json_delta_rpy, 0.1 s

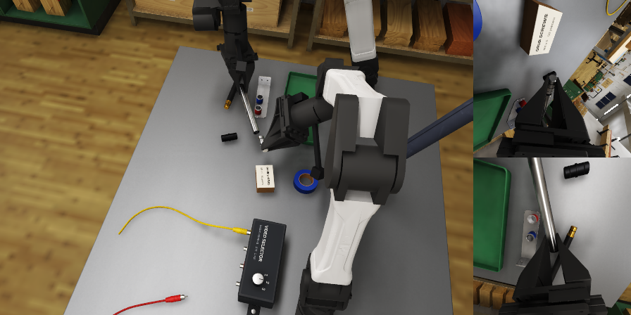R 354 -136 70, -13 21 -97, 85 52 0, 15. L 246 16 72, 73 11 -68, 60 37 71, 12. Camera 163 489 787, 17 -50 -85, -95 -31 0

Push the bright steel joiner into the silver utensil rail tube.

{"right": {"grip": 0.07}, "left": {"position": {"x": 2.4, "y": -1.1, "z": -0.9}, "rotation": {"roll": 0.0, "pitch": -0.3, "yaw": 0.0}, "grip": 0.03}}
